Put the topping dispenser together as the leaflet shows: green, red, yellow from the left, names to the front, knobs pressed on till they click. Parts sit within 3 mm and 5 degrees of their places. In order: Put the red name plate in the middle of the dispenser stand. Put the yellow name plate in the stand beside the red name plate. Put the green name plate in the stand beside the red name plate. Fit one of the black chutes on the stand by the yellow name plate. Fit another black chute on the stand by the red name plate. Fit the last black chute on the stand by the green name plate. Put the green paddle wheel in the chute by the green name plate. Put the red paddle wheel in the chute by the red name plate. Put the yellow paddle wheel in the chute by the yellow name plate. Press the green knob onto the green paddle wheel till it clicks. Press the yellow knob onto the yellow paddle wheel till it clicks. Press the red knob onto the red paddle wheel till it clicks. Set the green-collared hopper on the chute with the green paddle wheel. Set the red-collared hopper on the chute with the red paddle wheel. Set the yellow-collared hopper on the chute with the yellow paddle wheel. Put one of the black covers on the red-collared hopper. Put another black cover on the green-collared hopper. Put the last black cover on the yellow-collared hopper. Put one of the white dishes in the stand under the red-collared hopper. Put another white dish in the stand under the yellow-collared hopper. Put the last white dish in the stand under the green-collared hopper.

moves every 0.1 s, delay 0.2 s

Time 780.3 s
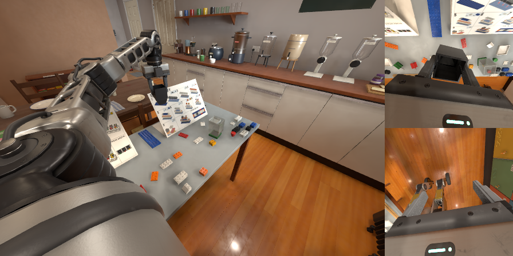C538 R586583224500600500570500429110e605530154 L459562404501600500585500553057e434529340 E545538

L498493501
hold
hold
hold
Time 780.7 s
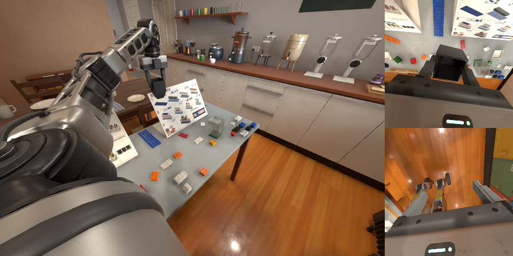C538 R586583224500600500570500429110e605530154 L458556404500600500581500559057e437526341 E545538

B496500500
B486500500
B471500500
B458500500
L498498498501500499500 B448500500
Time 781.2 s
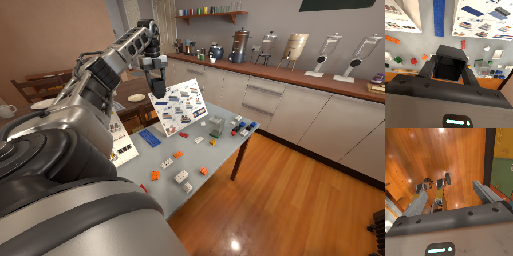C538 R586583224500600500570500429110e604530154 L458557404499600499581501559057e436526340 E545538

B442500500
B441500500
B446500500
B454500500
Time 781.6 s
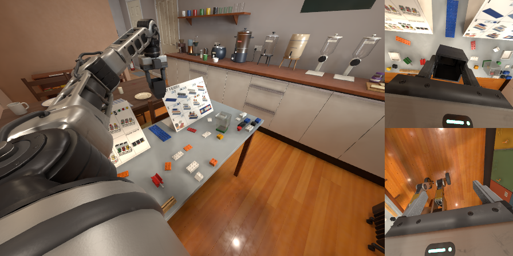C538 R586583224500600500570500429110e605530154 L458556404500600500581500559057e436526340 E545538

B466500500
B480500500
B494500502
B501500508
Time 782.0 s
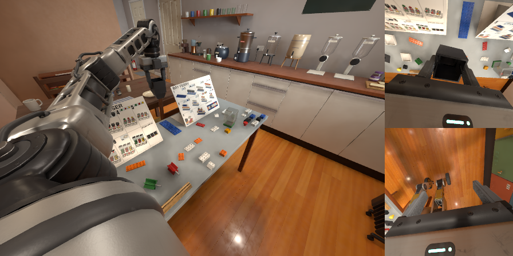C538 R586583224500600500570500429110e605530155 L459556405501600500581499559057e437527341 E545538

B502500517
B500500527
L497499499 B499500537
L498500499 B499500546
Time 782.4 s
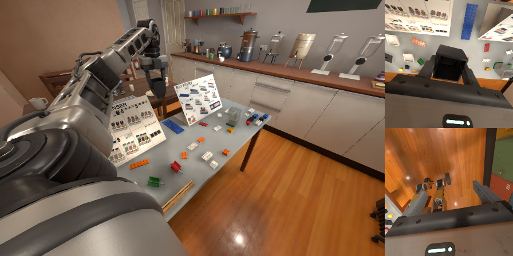C538 R586583224500600500570500429110e604530154 L458556404500600500581500559057e436526340 E545538

R500500501 B500500553
R500500501 B500500560
L499500500 B500500567
B500500572
